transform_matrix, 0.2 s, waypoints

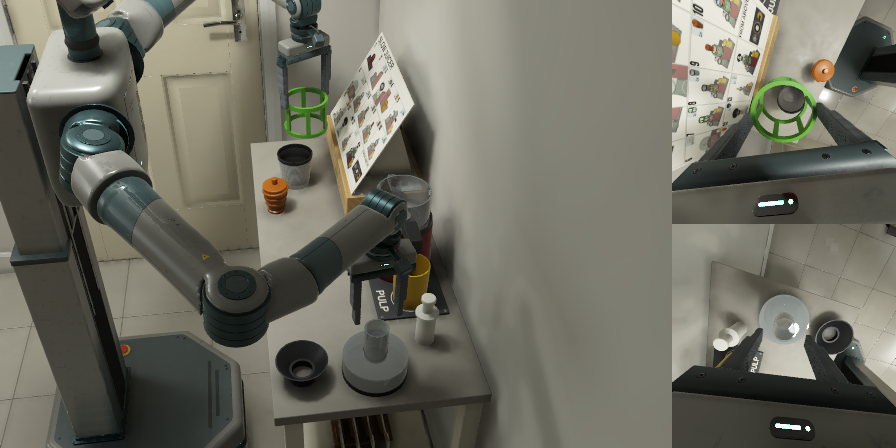R 587 -385 177, 0 0 -100, -99 -13 0, 78. L 522 318 286, -1 0 -100, -89 -46 0, 117. Base. Camera 354 -1388 1242, 11 77 -63, 99 -14 0
right matrix: 0.132 -0.991 -0.003 0.587 -0.991 -0.132 0.000 -0.385 0.000 0.003 -1.000 0.177; gripper: 0.078
left matrix: 0.462 -0.887 -0.006 0.522 -0.887 -0.462 0.004 0.318 -0.006 0.004 -1.000 0.286; gripper: 0.117
base: 0.000 0.000 0.000

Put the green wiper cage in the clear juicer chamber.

right matrix: 0.132 -0.991 -0.003 0.587 -0.991 -0.132 0.002 -0.385 -0.002 0.002 -1.000 0.177
left matrix: 0.461 -0.887 -0.002 0.554 -0.887 -0.461 -0.001 0.253 0.000 0.002 -1.000 0.314; gripper: 0.107
